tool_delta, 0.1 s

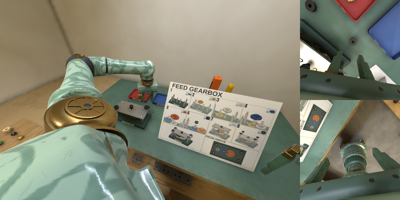R 295 274 41, 0 100 0, 47 0 -88, 110. L -16 433 535, -1 100 0, 99 1 16, 38. Base. Head 62 39. Camera 523, 0 63 78, 100 0 0

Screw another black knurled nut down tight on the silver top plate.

R500500500 L513503518499500445500 B500500500
